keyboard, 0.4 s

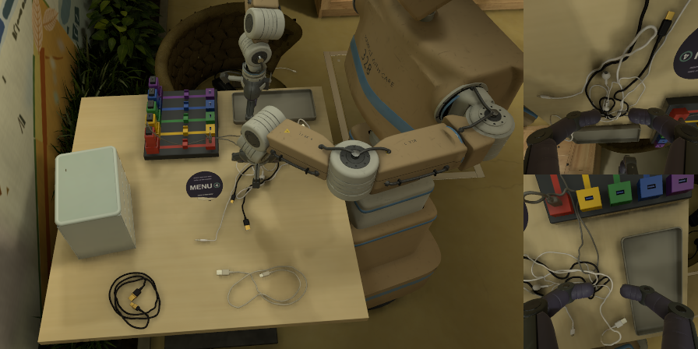R -13 1029 933, -3 100 4, 15 -4 99, 30, tips 0 -28 130, 0 19 131. L 8 1052 779, 3 89 46, -100 2 3, 31, tips 0 29 130, 0 -19 131. Base. Camera 1124, 1 82 57, 100 -1 0

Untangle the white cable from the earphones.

R> a5 f6 s14 k4 e29 x21 thumb 0 15 0 index 0 -2 0 L> a11 f37 w7 k5 q4 j1 x18 thumb 0 -13 0
